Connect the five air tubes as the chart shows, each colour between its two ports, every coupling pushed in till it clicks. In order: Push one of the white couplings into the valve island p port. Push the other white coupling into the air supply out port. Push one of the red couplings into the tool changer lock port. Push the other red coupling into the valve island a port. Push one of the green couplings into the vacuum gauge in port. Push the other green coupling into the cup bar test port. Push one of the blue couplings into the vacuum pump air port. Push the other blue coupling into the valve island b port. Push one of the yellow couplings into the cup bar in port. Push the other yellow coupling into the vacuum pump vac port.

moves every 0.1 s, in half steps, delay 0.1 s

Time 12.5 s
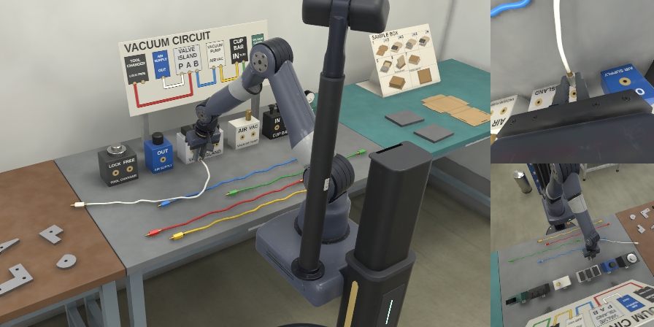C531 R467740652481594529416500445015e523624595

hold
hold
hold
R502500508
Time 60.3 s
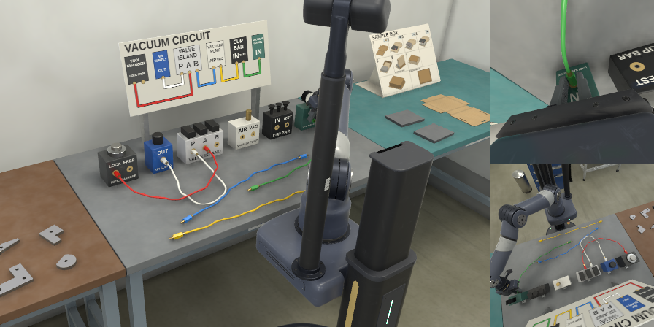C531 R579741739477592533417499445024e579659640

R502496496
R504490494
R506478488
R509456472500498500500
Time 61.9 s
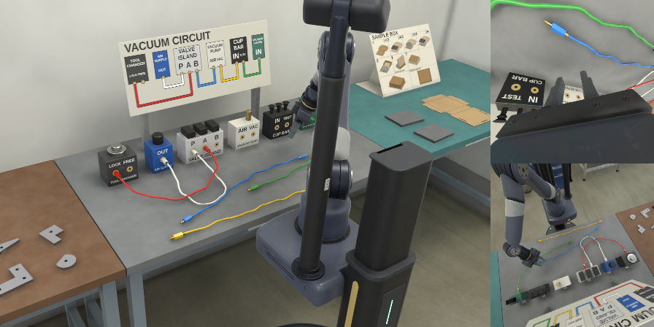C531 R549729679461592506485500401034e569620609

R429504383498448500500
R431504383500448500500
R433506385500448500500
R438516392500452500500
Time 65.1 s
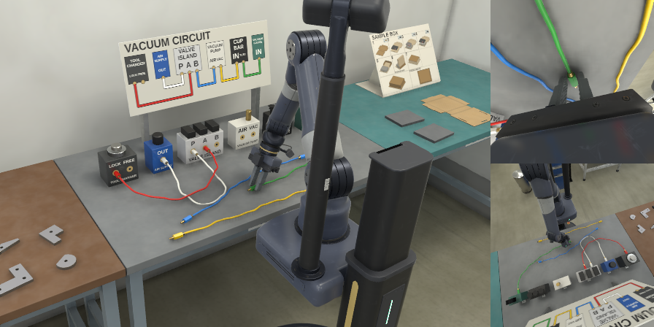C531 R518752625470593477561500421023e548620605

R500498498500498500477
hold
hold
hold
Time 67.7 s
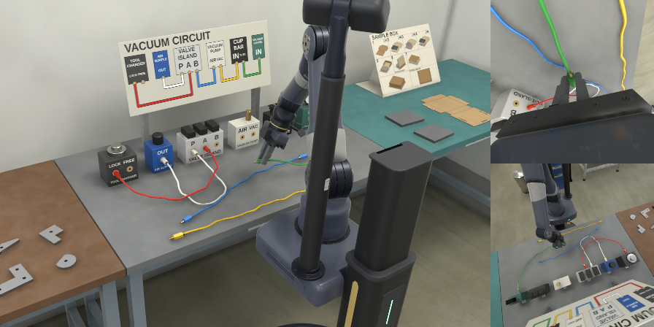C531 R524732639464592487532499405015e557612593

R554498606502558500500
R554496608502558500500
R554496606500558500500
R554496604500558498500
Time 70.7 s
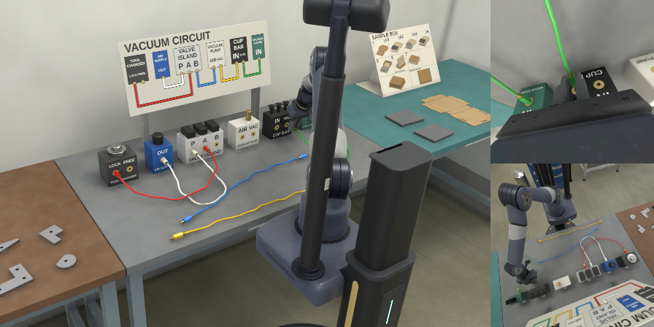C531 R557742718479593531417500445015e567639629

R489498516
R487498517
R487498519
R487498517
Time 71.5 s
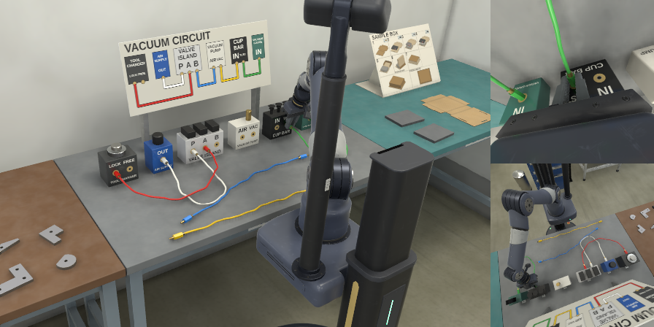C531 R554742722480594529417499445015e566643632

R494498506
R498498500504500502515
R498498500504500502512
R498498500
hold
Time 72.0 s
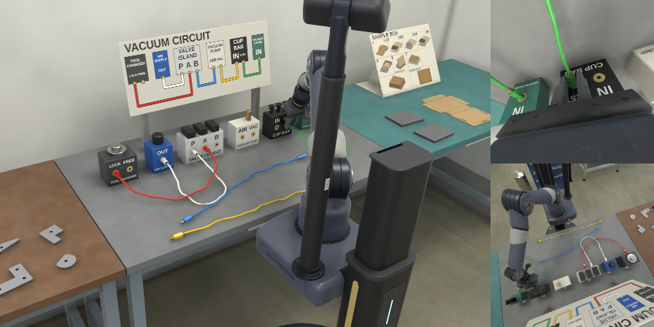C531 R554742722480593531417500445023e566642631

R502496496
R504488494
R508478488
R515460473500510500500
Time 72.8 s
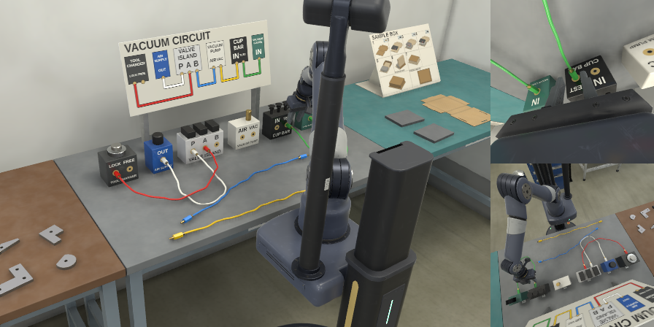C531 R558731715485593534409500460034e566631622

R510492462498560498500
R509498464498562500500
R509500466498560500500
R507502464498560500500
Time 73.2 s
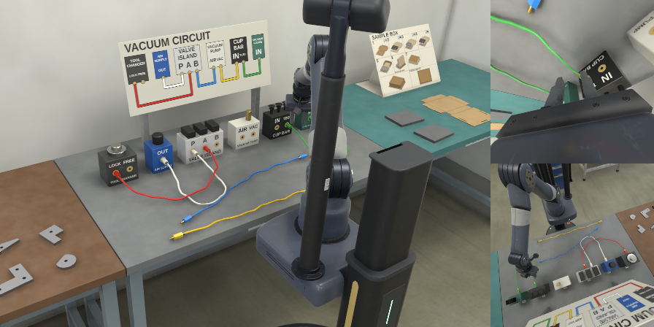C531 R560729707501593536400500504034e563625616

R506504462498560500500
R506508460500560500500
R508510456500560500500
R508514450498560500500
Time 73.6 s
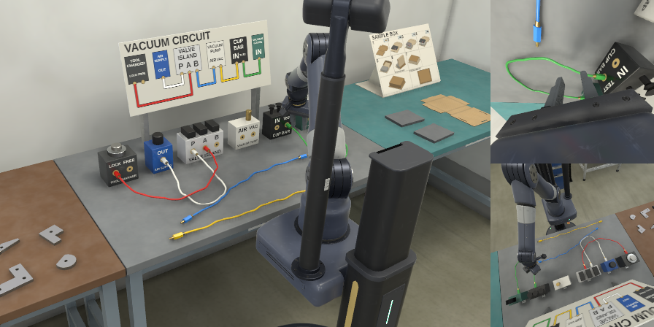C531 R561730699517593531412500547034e559623613

R510520444498558500500
R510528440500550500500
R510530440500540500500
R508524454500526502500
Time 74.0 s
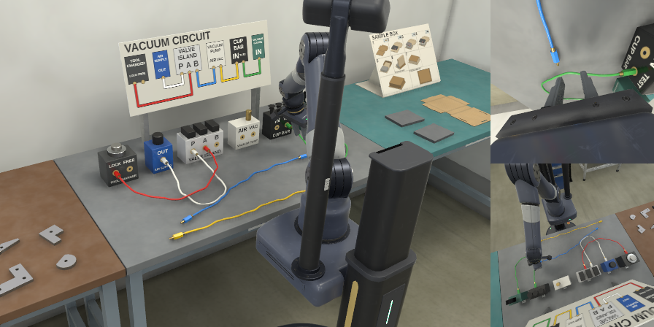C531 R563735687528594521439500579034e557622612

R505516472500512502500
R503508486
R502502494498502500500
R500500498
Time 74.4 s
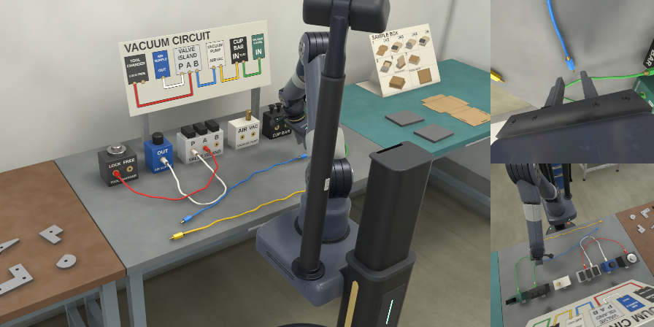C531 R564739680529594518449500586034e557622611

hold
hold
hold
R502506498
R502514498
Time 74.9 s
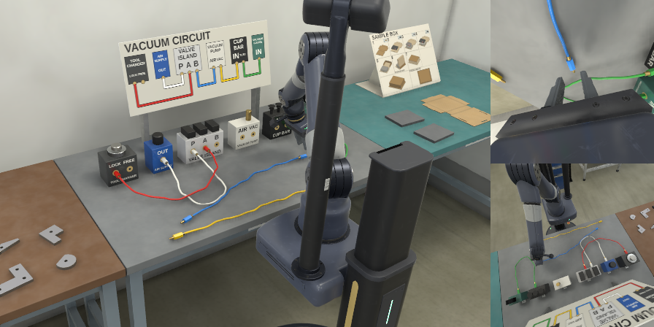C531 R564739679530594517450500586034e557622611

R500526500
R500536500
R500540502
R502538500
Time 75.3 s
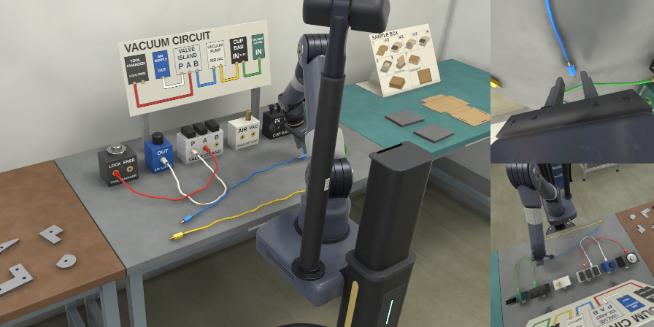C531 R564745680530594517450500586034e556625615

R502528500502500500500
R502518498
hold
hold
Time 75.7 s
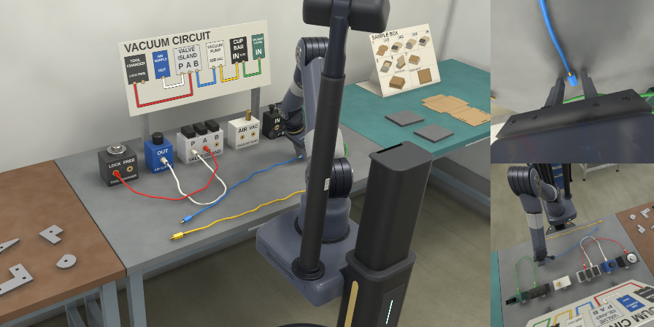C531 R564751680530594517450500586034e556628618

R500498500500500500466
hold
R500500498
hold
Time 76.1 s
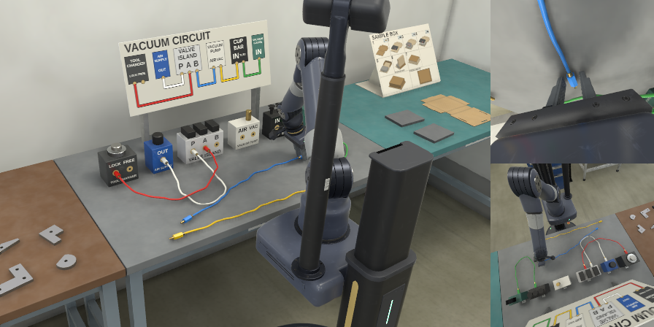C531 R564752680530594517450500586025e556628619

hold
hold
R500496498
R500484498
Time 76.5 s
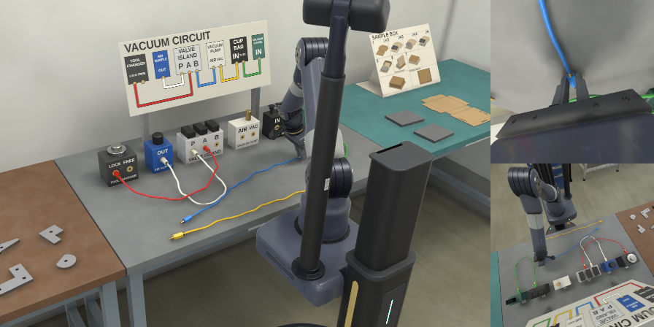C531 R564752680530594517450500586015e555628619

R500466500500498500500
R492438500500490500500
R486416501500482500500
R486426499500482500500
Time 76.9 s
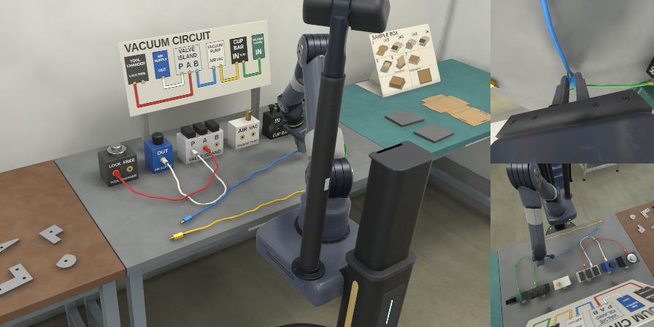C531 R563742680529594519445500584015e556624614

R490452498500488500500
R496478500500494500500
hold
hold
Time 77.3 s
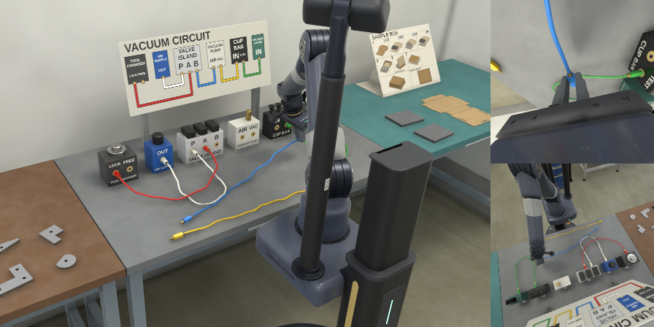C531 R561733680527594521439500579015e557619607

R500500498
hold
R494498498500494500500
R486498499500486500500
R472498499500472500500
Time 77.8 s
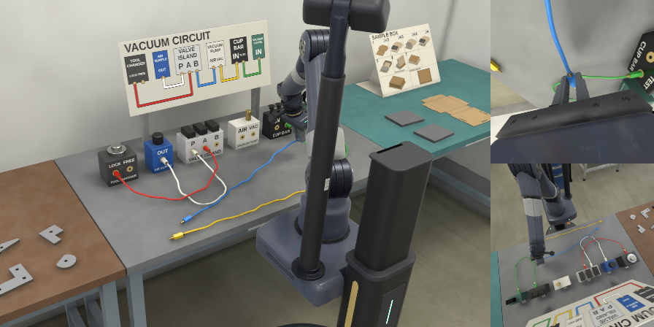C531 R561733680527594522437500578015e556619606

R458498498500458500500
R448496496500448500500
R444496496500444502500
R440496496500442502500
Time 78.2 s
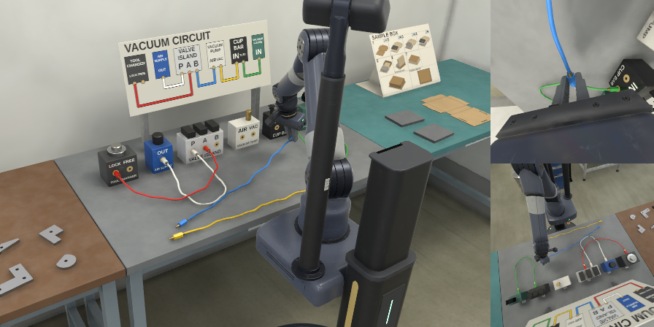C531 R552733680520594528418500557015e555617604

R440496494500442500500
R438496495500440500500
R440496494500442502500
R440498494500442502500
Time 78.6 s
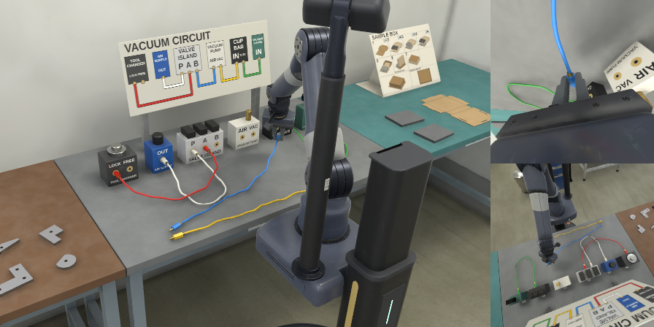C531 R538732679506594534401501515015e552616601

R436502497500440500500
R436510501500444500500
R436518505500448502500
R440524508500456502500
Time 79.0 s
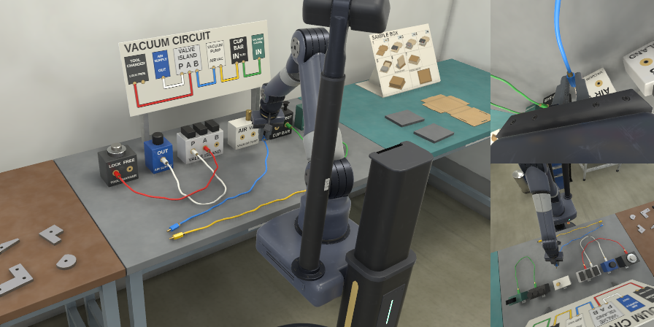C531 R524733678490594533404500471015e550617602

R448528512500466500500
R464524509500478500500
R480516505500488500500
R492506502500494502500
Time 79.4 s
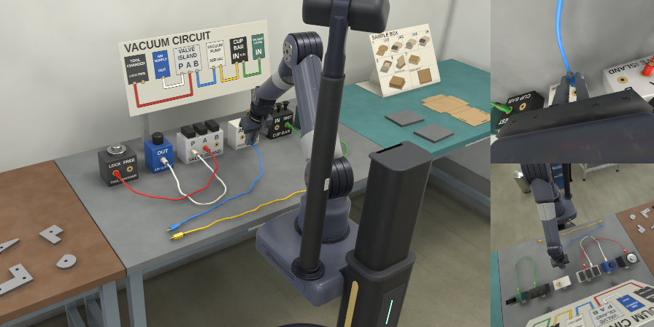C531 R513739681482594529415500448015e546622608

R498502500
hold
hold
hold
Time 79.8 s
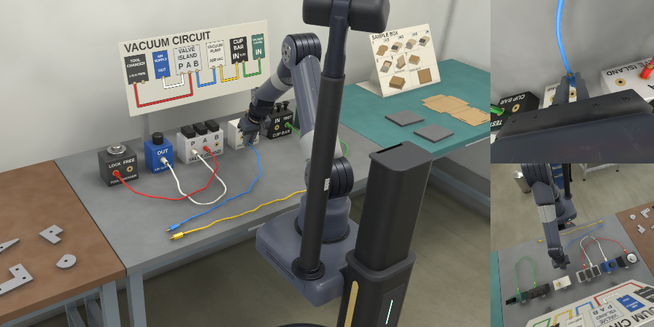C531 R512740681481594529416499445015e545623609

R502500508
R503502518
R503504526500498500500
R503506530
R497504526
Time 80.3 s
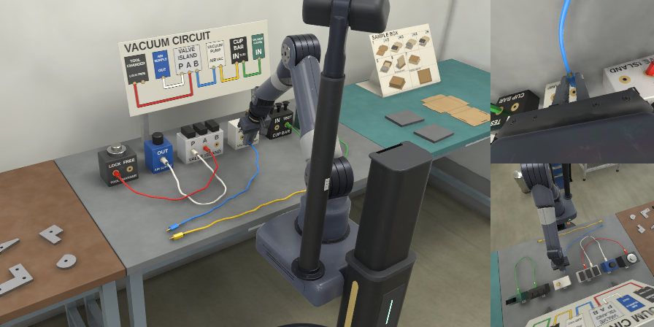C531 R512741685480594529417499445015e545625612

R493500520502500500500
R491498516
R489498516
R489498516
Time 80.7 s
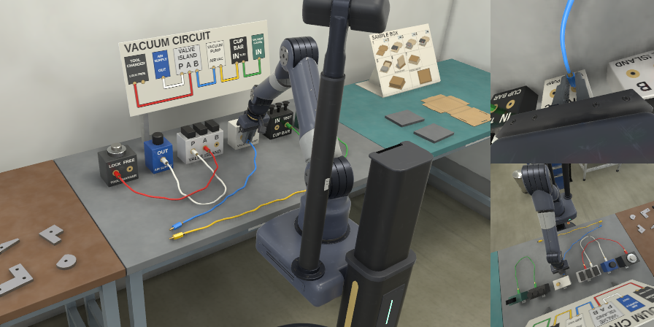C531 R511741690481594529417500445015e544628615

R487498519
R487498519
R487498519
hold
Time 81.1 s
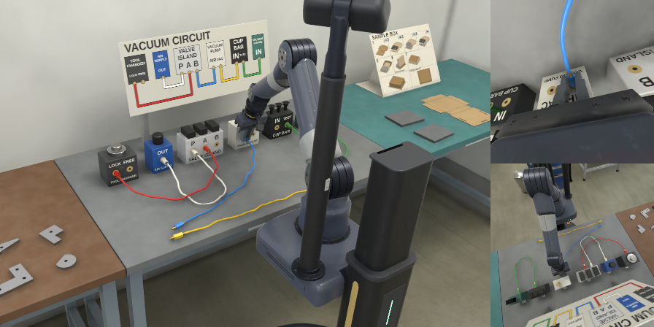C531 R509741692481594528417500445015e543629616

hold
R494498506
R500498500504500502515
R500498498502500502512
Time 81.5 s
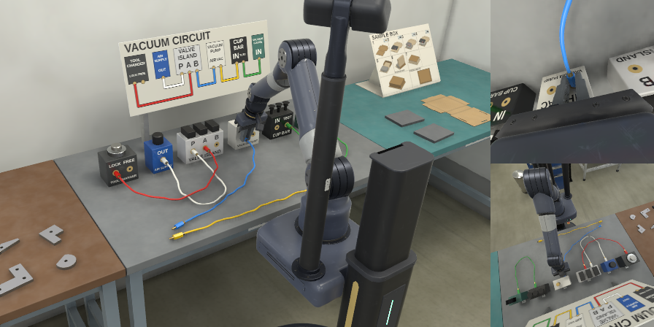C531 R509741692481594528417500445015e543629616

hold
hold
hold
R506490494
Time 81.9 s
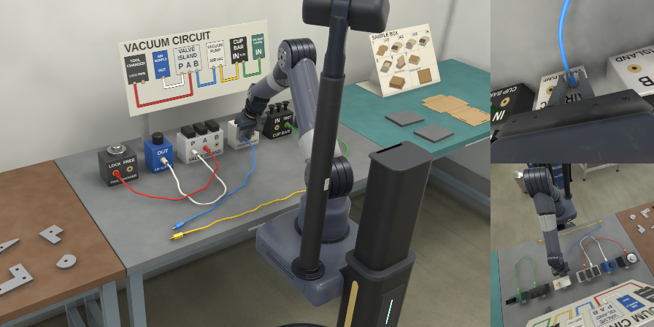C531 R509741692481594529417500445027e543629616

R507476486
R511456470500496500500
R510442452500490500507
R493450424500476500500
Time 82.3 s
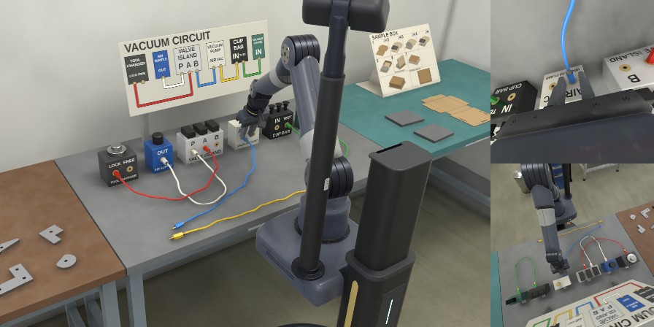C531 R510734688480594529418500443028e545625612

R470466397500462500500
R453486384500452500500
R443498376500446500500
R441502376498444500500
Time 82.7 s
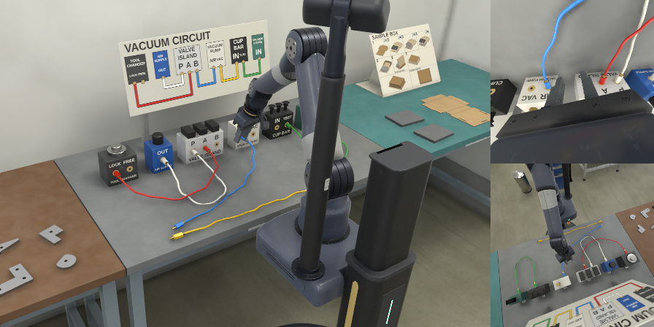C531 R503728665473594522438500421034e547616598

R439502374498442500500
R441504372498442500500
R443504376500444502500
R443502376500444502500
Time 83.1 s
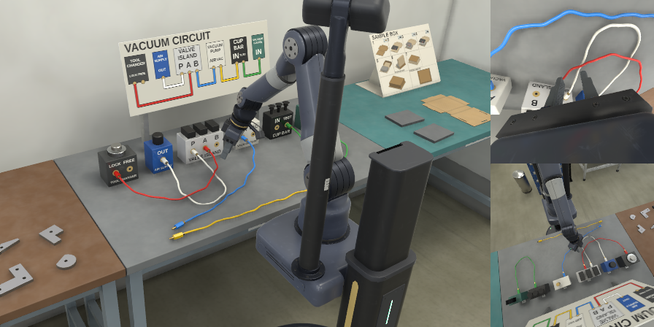C531 R490729638467594508477500403034e544612587

R443502376498444500500
R443502374498444500500
R445502376498444500500
R445504376498444500500
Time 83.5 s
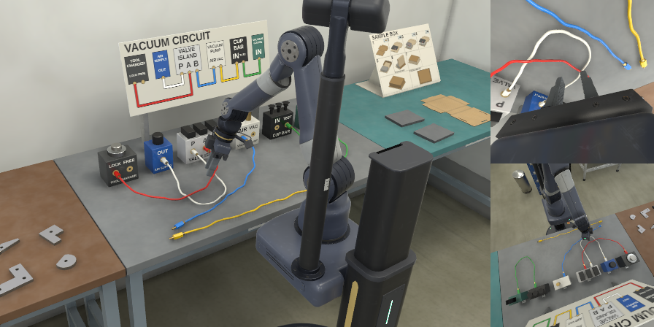C531 R477730611466594494519501402034e541610579

R445506376498444500500
R449514384498448502500
R454522392498454502500
R462530411500464500500
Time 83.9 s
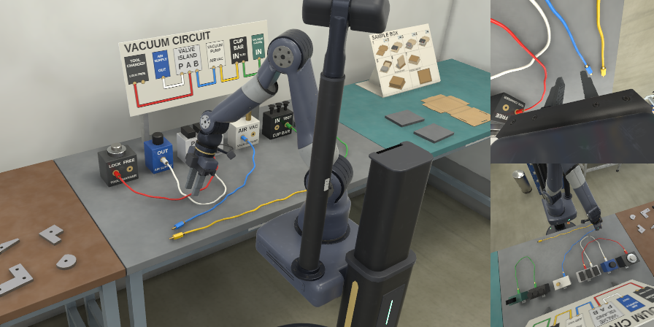C531 R466732584472594481556500417034e534611573

R471530429500472500500
R482524453498482502500
R491518472498490502500
R496508488498494500500
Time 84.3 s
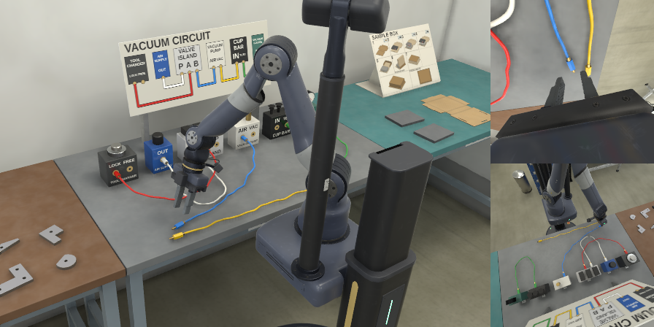C531 R460738571476594476570500429034e525615570

R498504494
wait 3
R502498502
hold
R504498504
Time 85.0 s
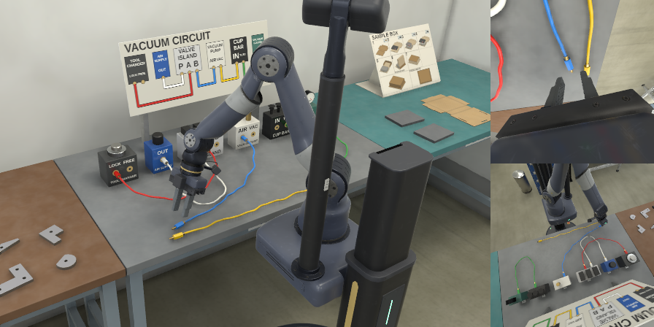C531 R459739569476594475571499430034e523616570

hold
R502498502
hold
hold
R502506500
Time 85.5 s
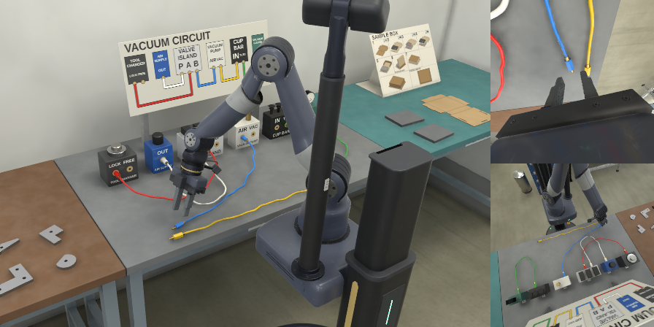C531 R460739570476594475571500430034e523616570

R502514500
R500526500
R500536500
R498540500
